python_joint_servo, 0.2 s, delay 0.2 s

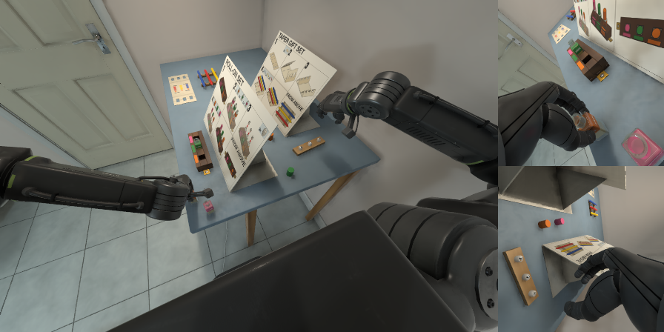R joints 125 104 -119 133 53 -67 4, 422 -439 190, 18 -50 -84, 94 35 0, 36, tips 13 15 104, 20 64 105, 5 63 105, -9 34 55, -18 33 50. L joints 103 23 -128 132 40 -74 123, 406 56 52, 0 0 -100, -100 1 0, 21, tips 13 -22 104, 20 -55 105, 5 -56 105, -8 -34 54, -18 -33 49. Torso joints 720. Base. Camera 120 -29 540, 53 -22 -82, -38 -92 0
right.servo_j([2.184, 1.814, -2.073, 2.315, 0.917, -1.164, 0.067])
right.gripper.move(0.036)
right.move_thumb(0.013, 0.015, 0.104)
right.move_index(0.020, 0.064, 0.105)
right.move_middle(0.005, 0.063, 0.105)
right.move_ring(-0.009, 0.034, 0.055)
right.move_little(-0.018, 0.033, 0.050)
left.servo_j([1.805, 0.406, -2.232, 2.302, 0.703, -1.294, 2.149])
left.gripper.move(0.021)
left.move_thumb(0.013, -0.022, 0.104)
left.move_index(0.020, -0.055, 0.105)
left.move_middle(0.005, -0.056, 0.105)
left.move_ring(-0.008, -0.034, 0.054)
left.move_little(-0.018, -0.033, 0.049)
torso.move(0.720)
base.move(0.000, 0.000, 0.000)

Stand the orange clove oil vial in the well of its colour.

right.servo_j([2.183, 1.815, -2.073, 2.315, 0.916, -1.163, 0.067])
right.move_index(0.020, 0.063, 0.105)
right.move_little(-0.017, 0.033, 0.050)
left.servo_j([1.854, 0.415, -2.208, 2.328, 0.756, -1.300, 2.142])
left.gripper.move(0.005)
left.move_thumb(0.014, -0.036, 0.101)
left.move_index(0.019, -0.047, 0.103)
left.move_middle(0.005, -0.049, 0.102)
left.move_ring(-0.008, -0.034, 0.051)
left.move_little(-0.017, -0.033, 0.047)
